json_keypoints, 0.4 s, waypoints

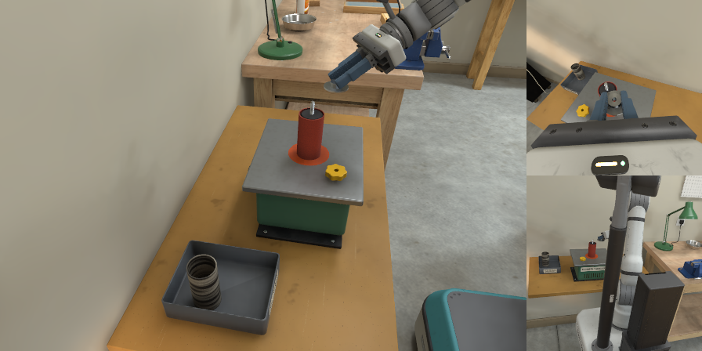R 653 -44 312, 75 35 -56, 42 -91 0, 23. Camera 680 694 632, 14 -77 -62, -99 -17 -1
{"arm": {"points": [562.6, -86.4, 378.4, 644.1, -24.7, 311.7, 662.4, -64.1, 311.8]}}

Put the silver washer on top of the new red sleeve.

{"arm": {"points": [606.8, -44.2, 372.0, 690.4, 13.1, 305.6, 704.6, -17.4, 305.7]}}
